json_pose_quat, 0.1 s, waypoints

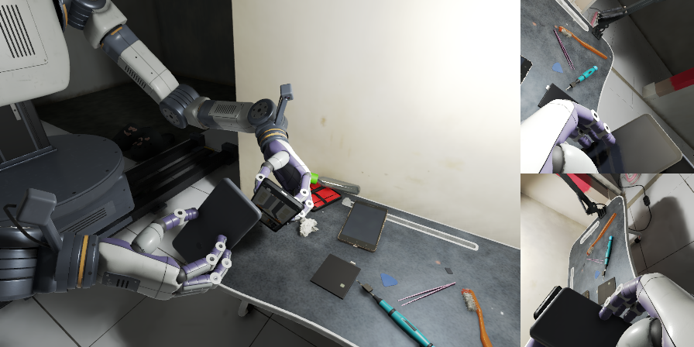R 685 -18 395, 0 100 -10, 90 -4 -44, 50, tips 17 15 125, 21 71 125, 3 88 126, -13 86 121, -27 78 109. L 714 120 382, 14 -98 -14, -90 -19 39, 48, tips 17 -17 124, 21 -71 124, 3 -89 126, -13 -87 122, -27 -78 109. Camera 931 -234 692, -48 70 -53, 82 57 0
{"right": {"position": [0.685, -0.018, 0.395], "rotation": [0.571, -0.629, -0.392, -0.353], "gripper": 0.050, "thumb": [0.017, 0.015, 0.125], "index": [0.021, 0.071, 0.125], "middle": [0.003, 0.088, 0.126], "ring": [-0.013, 0.086, 0.121], "little": [-0.027, 0.078, 0.109]}, "left": {"position": [0.714, 0.120, 0.382], "rotation": [0.520, 0.660, -0.368, 0.398], "gripper": 0.048, "thumb": [0.017, -0.017, 0.124], "index": [0.021, -0.071, 0.124], "middle": [0.003, -0.089, 0.126], "ring": [-0.013, -0.087, 0.122], "little": [-0.027, -0.078, 0.109]}}

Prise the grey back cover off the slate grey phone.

{"right": {"position": [0.680, -0.035, 0.396], "rotation": [0.541, -0.640, -0.428, -0.339], "gripper": 0.035, "thumb": [0.016, 0.029, 0.123], "index": [0.021, 0.072, 0.125], "middle": [0.004, 0.076, 0.125], "ring": [-0.013, 0.083, 0.121], "little": [-0.027, 0.077, 0.109]}, "left": {"position": [0.717, 0.120, 0.379], "rotation": [0.486, 0.675, -0.405, 0.379], "gripper": 0.034, "thumb": [0.016, -0.029, 0.122], "middle": [0.004, -0.078, 0.125], "ring": [-0.012, -0.084, 0.122]}}
